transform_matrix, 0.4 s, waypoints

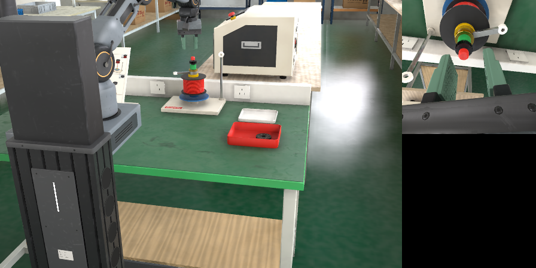R 622 -165 279, 1 0 -100, -32 95 0, 36. Base. Camera -1170 -646 651, 90 22 -38, 23 -97 -2
matrix: -0.949 -0.316 0.012 0.622 -0.316 0.949 0.001 -0.165 -0.012 -0.003 -1.000 0.279; gripper: 0.036
base: 0.000 0.000 0.000

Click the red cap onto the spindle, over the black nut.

matrix: -0.944 -0.331 0.006 0.546 -0.331 0.944 -0.003 -0.142 -0.004 -0.004 -1.000 0.302; gripper: 0.090
base: 0.000 0.000 -0.001
